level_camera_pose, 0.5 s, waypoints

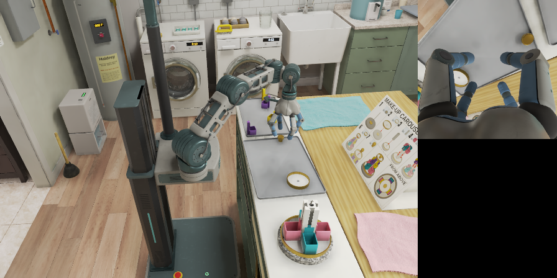R 291 822 1171, -3 99 -10, 97 6 24, 74, tips 0 -46 158, 47 0 158, 0 46 158, -46 0 157. Base. Camera 961, -3 59 81, 100 5 0
R573706543497599490597506524074t500500500i500500500m500500500r500500500 B500500500

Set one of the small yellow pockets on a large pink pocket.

R574706576496600496567506574074
